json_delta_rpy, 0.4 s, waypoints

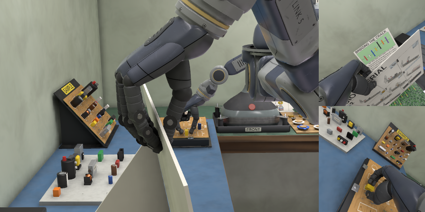R 433 -399 53, 3 3 -100, 98 19 4, 20, tips 15 29 124, 23 64 125, 7 64 125, -10 40 65, -21 39 60. L 170 715 377, -3 -10 -99, -97 -24 5, 0, tips 15 -39 123, 20 -52 125, 4 -50 124, -13 -47 121, -28 -50 109. Base. Camera 7 1209 531, 30 -93 -22, -95 -30 -3

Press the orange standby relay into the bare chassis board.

{"right": {"position": {"x": 4.6, "y": 11.9, "z": 30.6}, "grip": 0.20, "thumb": {"thumb_x": 0.2, "thumb_y": 0.0, "thumb_z": 0.0}, "index": {"index_x": 0.0, "index_y": 0.1, "index_z": 0.0}, "middle": {"middle_x": 0.0, "middle_y": -0.7, "middle_z": 0.0}, "ring": {"ring_x": 0.0, "ring_y": 0.0, "ring_z": 0.5}, "little": {"little_x": 0.5, "little_y": 0.0, "little_z": -0.4}}, "left": {"position": {"x": -0.1, "y": -0.2, "z": 0.9}, "thumb": {"thumb_x": 1.6, "thumb_y": -33.8, "thumb_z": -18.9}, "index": {"index_x": -1.1, "index_y": 23.9, "index_z": -13.8}, "middle": {"middle_x": 1.0, "middle_y": 7.0, "middle_z": -3.9}, "ring": {"ring_x": 1.0, "ring_y": 4.2, "ring_z": -2.1}, "little": {"little_x": 0.1, "little_y": 0.0, "little_z": 0.0}}, "base": {"forward": -0.1, "left": -0.2, "turn_left": 0.0}}
